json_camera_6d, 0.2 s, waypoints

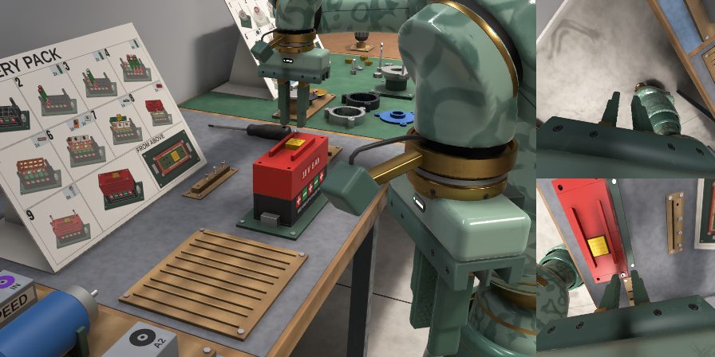R 44 -104 1027, 1 90 43, -90 -18 39, 20. L 125 111 449, 0 90 43, -19 -42 89, 21. Base. Camera 467, 0 -91 -42
{"right": {"position": [0.044, -0.104, 1.027], "rotation": [-0.433, 0.389, -0.813, -0.901, -0.180, 0.394], "gripper": 0.020}, "left": {"position": [0.125, 0.111, 0.449], "rotation": [-0.981, 0.084, -0.174, -0.193, -0.418, 0.888], "gripper": 0.021}, "base": [0.000, 0.000, 0.000]}

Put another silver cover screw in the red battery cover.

{"right": {"position": [0.018, -0.114, 1.036], "rotation": [-0.168, 0.424, -0.890, -0.986, -0.067, 0.154], "gripper": 0.020}, "left": {"position": [0.125, 0.110, 0.449], "rotation": [-0.981, 0.084, -0.174, -0.193, -0.418, 0.888], "gripper": 0.021}, "base": [0.000, 0.000, 0.000]}
